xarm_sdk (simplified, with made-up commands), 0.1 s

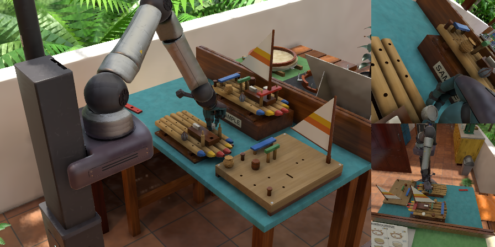R 578 183 62, 4 -1 -100, 87 49 3, 20, tips 15 27 125, 24 63 125, 5 62 125, -10 43 56, -22 42 51. Base. Camera -421 -1022 986, 51 70 -50, 80 -60 -3
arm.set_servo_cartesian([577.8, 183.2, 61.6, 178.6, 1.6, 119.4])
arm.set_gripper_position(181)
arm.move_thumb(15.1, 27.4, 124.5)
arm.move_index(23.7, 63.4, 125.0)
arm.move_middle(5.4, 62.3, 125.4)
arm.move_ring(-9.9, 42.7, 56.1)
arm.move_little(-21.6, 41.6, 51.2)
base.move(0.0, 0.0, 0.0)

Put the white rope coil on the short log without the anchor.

arm.set_servo_cartesian([577.3, 183.4, 60.9, 178.6, 1.7, 119.5])
arm.set_gripper_position(230)
arm.move_thumb(15.1, 23.5, 124.5)
arm.move_index(23.7, 67.4, 125.0)
arm.move_middle(5.4, 66.3, 125.4)
arm.move_ring(-10.2, 42.2, 56.4)
arm.move_little(-21.1, 40.9, 51.3)
